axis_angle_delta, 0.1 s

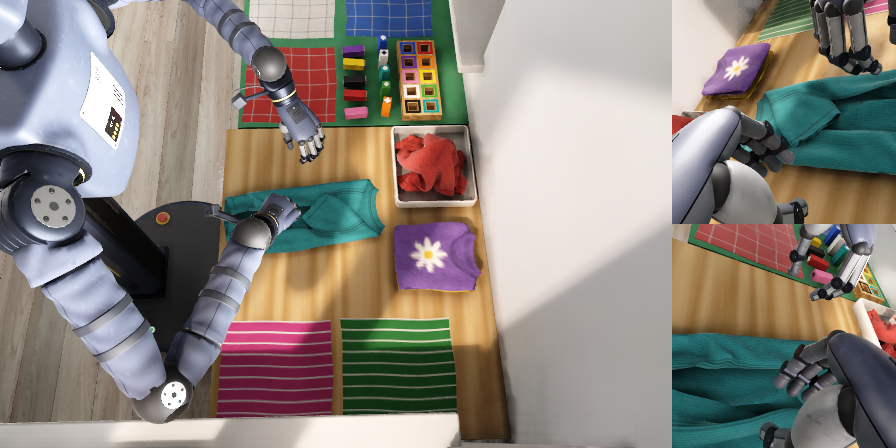R 365 -71 853, -9 4 -100, 46 89 0, 34, tips 15 23 124, 21 71 125, 4 71 125, -13 72 122, -28 74 109. L 423 102 868, -5 -10 -99, -66 75 -4, 33, tips 15 -23 124, 21 -71 126, 4 -71 125, -12 -72 121, -28 -73 110. Base. Camera 488 -535 1985, 2 37 -93, 100 -3 1

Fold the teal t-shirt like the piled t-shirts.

right position: 3.5 -0.1 0.0; rotation: 0.23 0.05 -0.97 8.7; gripper: 3.4; thumb: 0.0 0.0 0.1; index: 0.0 0.0 0.0; middle: 0.0 0.0 0.1; ring: 0.0 0.0 0.0; little: 0.0 0.0 0.0
left position: 3.0 -0.7 -0.3; rotation: -0.11 0.06 0.99 8.6; thumb: 0.0 0.0 0.0; index: 0.0 0.0 0.0; middle: 0.0 0.0 0.0; ring: 0.0 0.0 0.0; little: 0.0 0.0 0.0
base: 0.0 0.0 0.0
